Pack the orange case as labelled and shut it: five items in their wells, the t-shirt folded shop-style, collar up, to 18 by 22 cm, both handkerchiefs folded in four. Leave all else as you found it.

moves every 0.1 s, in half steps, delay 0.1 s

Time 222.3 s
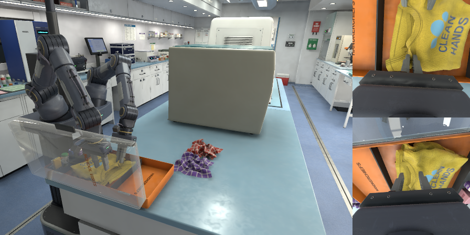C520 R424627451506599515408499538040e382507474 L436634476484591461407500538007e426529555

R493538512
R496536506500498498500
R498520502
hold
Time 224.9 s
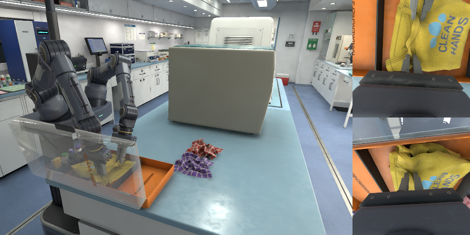C520 R423633451506599515407500538006e384511471 L436634476484591461407500538007e426529555

R500498502498500500503
hold
hold
hold
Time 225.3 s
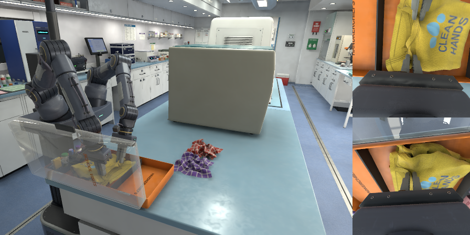C520 R423633451506599515407500538007e384511472 L436634476484591461407500538007e426529555

R498498502500500500495
hold
hold
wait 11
R498480504 L496482504
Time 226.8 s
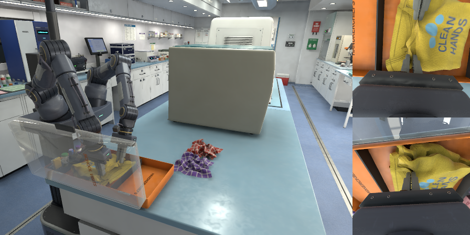C520 R423633451506599515407500538002e384511471 L436634476484591461407500538007e426529555

R496460504 L494460506
R492438505 L492438505
R490426505 L491426507
R490418505 L491420507498500500500
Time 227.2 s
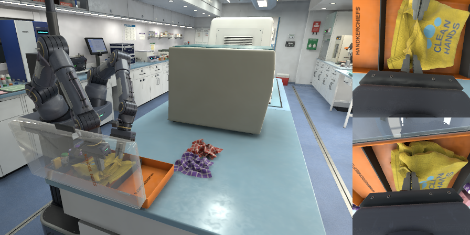C520 R422622452506599515407500538002e379503475 L434622476484591461407500538007e423521558

R492418505 L491420507
R492420505498500496500 L494418506498500496500
R494422504497500492500 L496420506497500492500
R498420502495500488500 L494420506495500488500
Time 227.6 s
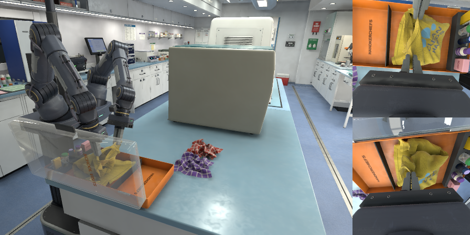C520 R420606452508599514407503538002e369493481 L433607477486591460407503538007e419509564

R500420504493500486500 L496420506493500486500e459446521
R500418504493502484500 L498418504493500484500e457446521
R498418506493500482500 L498418506493500482500e458452525
R500418506493500482500 L498418506493500482500e460456527
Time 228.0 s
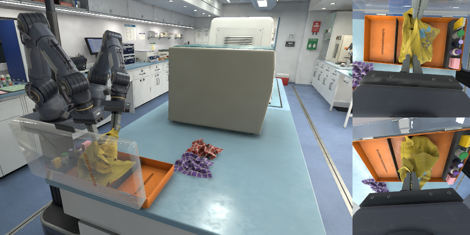C520 R420587453522597508409517538002e356484486 L433587478498589455409517537007e410497569

R502420506493500484500 L498418506493500484500
R504418504493500484500 L500418506493500484500
R502418504493500484500 L502418506493500482500
R502416506493500482500 L502418506493500482500
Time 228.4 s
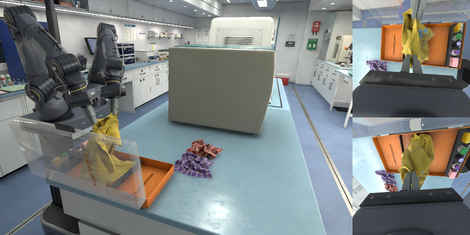C520 R421569453533594503412530536002e342480490 L433570479510586450412531536007e401489576

R506418506491500481500 L504418506493500482500
R510418507489500477500 L508416507491500477500
R513418509490500475500 L511418509490500475500
R515418509490500473500 L513420511490500475500
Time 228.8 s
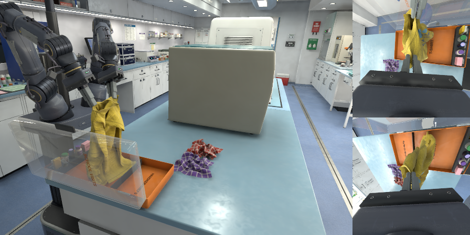C520 R422554454546589498417544534002e329479493 L434554479521581446417544534007e394483582

R519416511490500473500 L517416513490500473500
R523418516490500473500 L519416515488500473500
R527422516488500471500 L523420518488500471500
R533430520488500471500 L529432522488500471500
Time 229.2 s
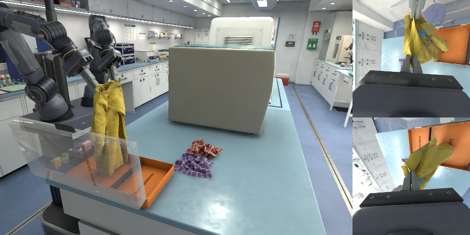C520 R427537456563577491428562530002e319479494 L438537482536571439428562530007e388479590

R536442524488500471500 L532442526488500471500
R546454537490500475500 L544454537489498477500e484490531
R553464548493500484500 L551466547493498484500e498492534
R559474554495500488500 L559474554495500488500e511494539
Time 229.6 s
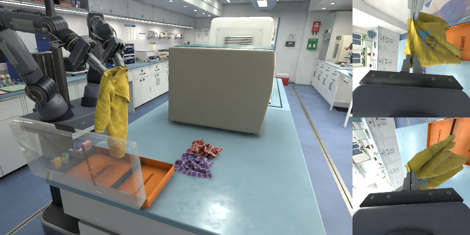C520 R436525462576563486441577524002e318480494 L447525488548558434440577524007e385476597

R558480556497500490500 L560480556497500490500
R556486556497500490500 L558486556497500492500
R554488556497500490500 L556488556497500492500
R554492556497500492500 L556494556497500492500
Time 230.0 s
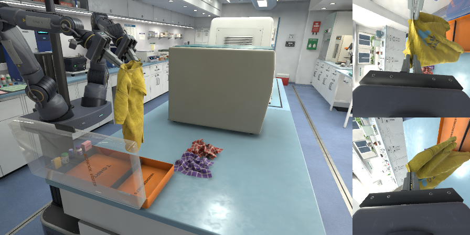C520 R451521475581557484447582522002e326479494 L461522501552552433447582522007e390476606

R558496558 L558496558
R558500556498500498500 L556500558498500498500
R555502554498500496500 L556502556498500498500
R554506556 L554506556
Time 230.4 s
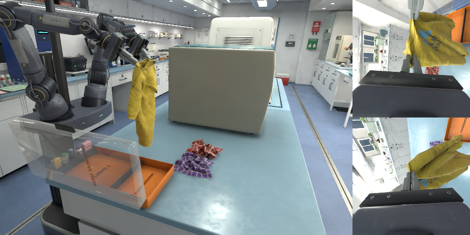C520 R462521485582555483449583521002e338478495 L473522511554550432449583521007e396477614

R555508554 L555508554500500498500
R555512554498500498500 L555510554500500496500
R553514554 L555514554
R545514547 L545514547
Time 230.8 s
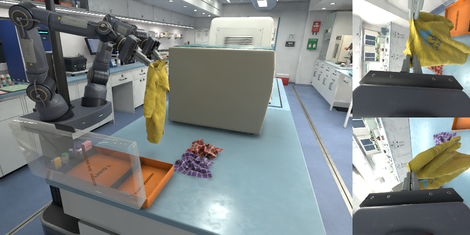C520 R475524497583553483450584520002e351478501 L485524523555549432450584521007e402480621

R538512539500500498500 L539514541498500498500
R526510528 L526510528
R519508521 L519508521
R507502509500500498500 L507504511
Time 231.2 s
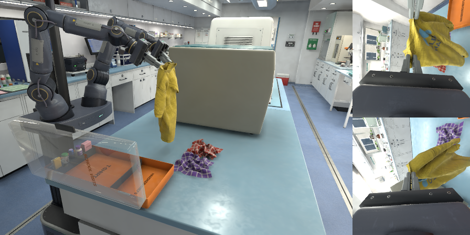C520 R483527505583553483451585520002e359479505 L493527531555548431451585520007e406482625

R500498502
hold
hold
L498498500
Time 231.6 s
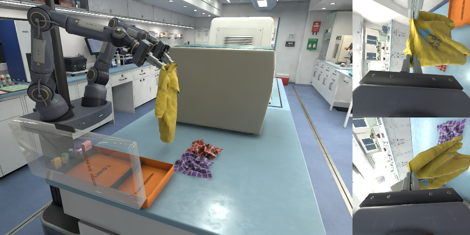C520 R484527505584552483451585521002e359479506 L494528532555548431451585520007e407482625

hold
hold
hold
hold
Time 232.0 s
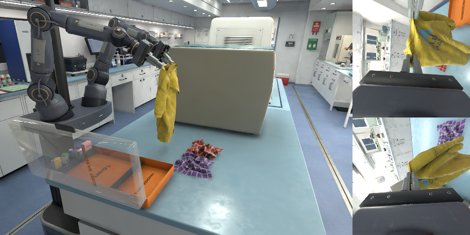C520 R484527505584552483451585520002e359479506 L494528531555548432451585520007e407482625

hold
R496498498 L496498498
hold
hold
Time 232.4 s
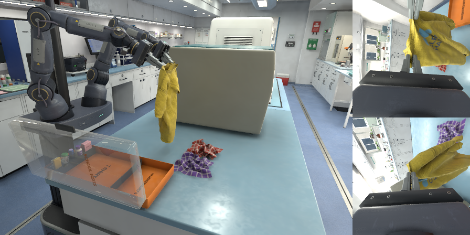C520 R484527505584552483451585520002e359479505 L494528531555548431451585520007e407482625

hold
hold
hold
hold
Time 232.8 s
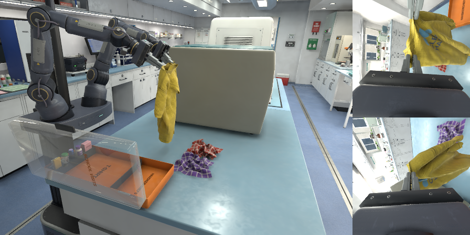C520 R484527505584552483451585520002e359479505 L494528531555548432451585520007e407482625

hold
hold
hold
hold
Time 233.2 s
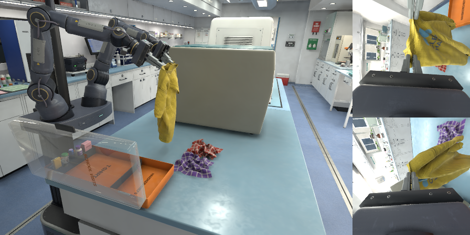C520 R484527505584552483451585520002e359479505 L494528531555548432451585520007e407482625

hold
hold
hold
R512498497 L512498497
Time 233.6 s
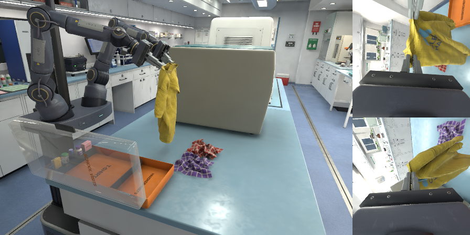C520 R484527505584552483451585520002e359479505 L494528531555548432451585520007e407482625

R528500494498500498500 L529498492
R547502489 L549500489
R559500488498500498500 L559500488498500498500
R563502488498500496500 L565502488498498496500
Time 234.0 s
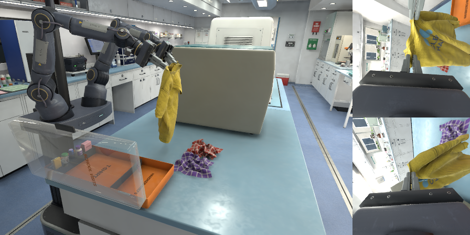C520 R494528503584552482452585520002e368482506 L504528529555547431452585520007e414485621

R561506490 L563504490
R559512494 L559510494500500498500
R552522495 L554522498
R540540501500500500500 L540540501500500500500
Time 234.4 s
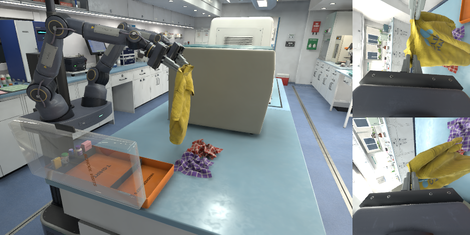C520 R507531501584551482453586519002e380489507 L518531527556547432452586520007e425492617

R522552503502500504500 L522552503502500504500
R495556508503500508500 L495556508503500508500
R471556510505500510500 L471556512503500510500
R455550515505500510500 L455548517503500510500
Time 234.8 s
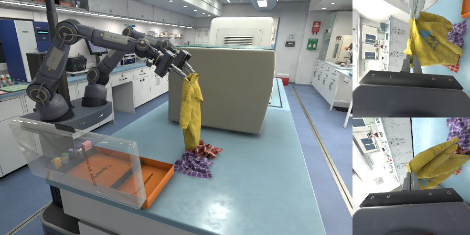C520 R509542502582555483449583521002e384491508 L520542528554550432449583521007e428495618

R449542521503500510500e482488499 L449542521505500510500e481484509
R447542521503500512500 L447544521505500510500
R449544519505500512500 L449544519505500510500
R449544519505500510500 L451544521505500512500
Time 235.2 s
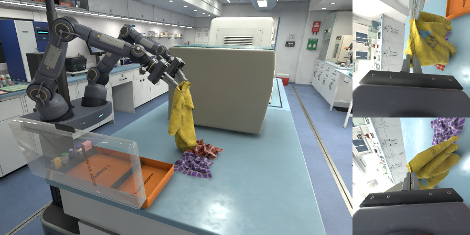C520 R499552507577562485442578523002e379488508 L509552533550556434442578524007e424492621

R446544523503500510500 L447542521503500510500
R444542522503500510500 L445540520503500510500
R445540520505500510500 L444540522505500510500
R447540521505500510500 L449540521505500510500
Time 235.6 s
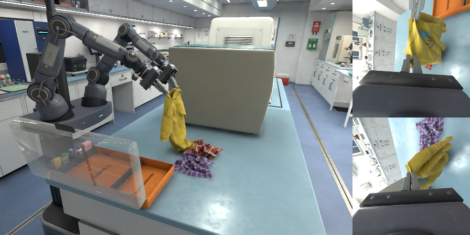C520 R487561511573568487437573526002e375485511 L498561537545562436436573526007e420490624

R447540521503500510500 L447540521505500510500
R446542523503500512500 L447542521505500510500
R447542521505500512500 L449542521503500510500
R447544519505500510500 L449544521503500512500
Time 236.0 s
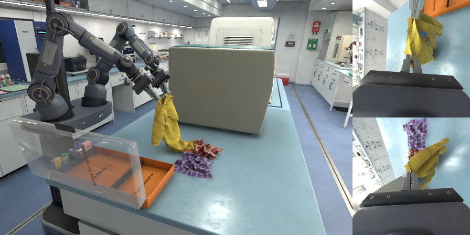C520 R476571516567574489431567528002e372483513 L487571542540568438431567528006e418488627

R449544519503500510500 L449544521505500512500
R449544521503500512500 L449542519505500510500
R449546521505500512500 L449544519505500510500
R449544519505500510500e500500524 L449544519505500510500
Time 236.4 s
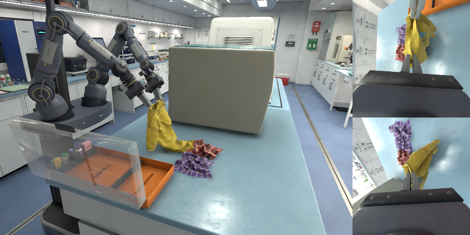C520 R465581520560579492426560530002e372483516 L476581546534573441425560530006e417488628

R449546519505500510500e502500530 L449546519505500510500
R449544521503500510500e504502526 L449544521503500510500
R451544519503500512500e507502520 L451544519503500510500
R449546519505500512500 L449544519505502512500
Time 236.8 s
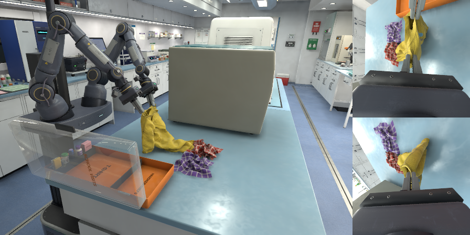C520 R455591524554584494421553532002e372483522 L465591551528577443421553531006e419489629

R449546519505500510500 L449544519505502512500
R449546519505500510500 L449546521505500510500
R451544519503500510500 L451544521505500510500
R451544521503500510500 L451544519505500510500
